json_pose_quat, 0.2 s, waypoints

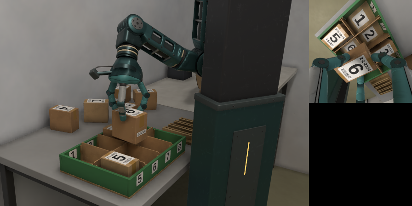R 61 264 978, 1 -1 -100, 82 -57 1, 58, tips 0 -37 152, 32 18 152, -34 19 152. Base. Camera -821 644 1333, 83 -45 -32, -46 -89 4
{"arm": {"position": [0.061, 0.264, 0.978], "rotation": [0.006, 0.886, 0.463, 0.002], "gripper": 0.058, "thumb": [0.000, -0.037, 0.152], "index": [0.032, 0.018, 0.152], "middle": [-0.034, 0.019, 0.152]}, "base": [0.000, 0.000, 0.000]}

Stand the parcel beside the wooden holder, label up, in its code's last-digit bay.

{"arm": {"position": [0.029, 0.260, 0.961], "rotation": [0.004, 0.867, 0.497, -0.002], "gripper": 0.044, "thumb": [0.000, -0.029, 0.150], "index": [0.023, 0.011, 0.149], "middle": [-0.026, 0.010, 0.149]}}
